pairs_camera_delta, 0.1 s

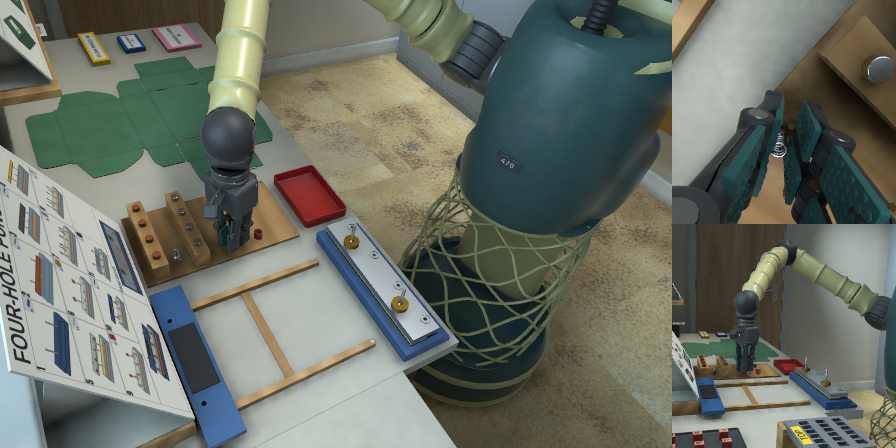R -193 23 964, -11 70 70, -82 -46 34, 13. Base. Camera 756, 11 -70 -70

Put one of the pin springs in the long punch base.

position x=+0 y=-2 z=-2 grip=-13 | base forward=+0 left=+0 turn_left=+0.0
